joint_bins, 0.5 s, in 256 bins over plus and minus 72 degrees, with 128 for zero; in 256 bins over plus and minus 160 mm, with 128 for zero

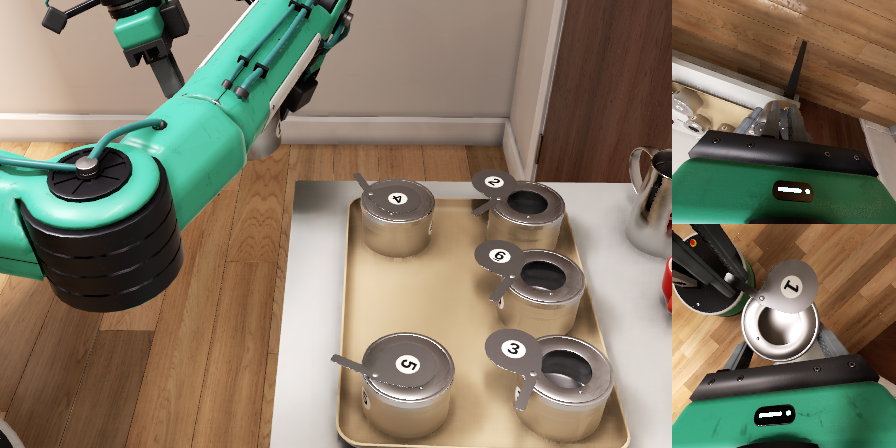R joints 92 63 -88 90 115 -86 107, 599 -362 125, -6 42 -91, 99 17 1, 86. L joints 90 -14 -79 71 80 -81 47, 540 -294 155, 14 -31 -94, 62 76 -16, 12. Torso joints 522. Camera 74 -1050 663, 54 56 -63, 72 -69 0

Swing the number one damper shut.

130 128 128 128 129 126 129 175 132 131 126 127 133 129 65 28 120
